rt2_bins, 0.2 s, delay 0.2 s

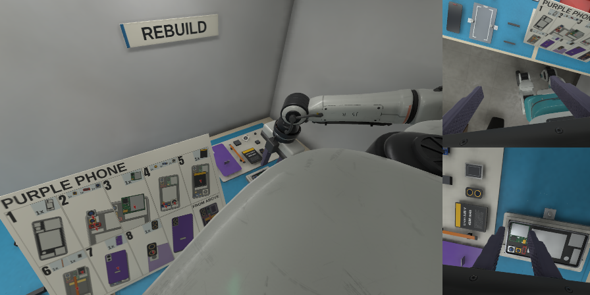R 257 -496 55, 11 -5 -99, -92 38 -12, 44. L 328 177 509, 0 0 -100, 0 -100 0, 128. Base. Head -51 44. Camera 122 -64 563, 45 -56 -69, -78 -63 0

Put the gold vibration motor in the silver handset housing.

0 137 89 132 130 133 128 224 128 128 128 128 128 128 0 128 128 128 128 128
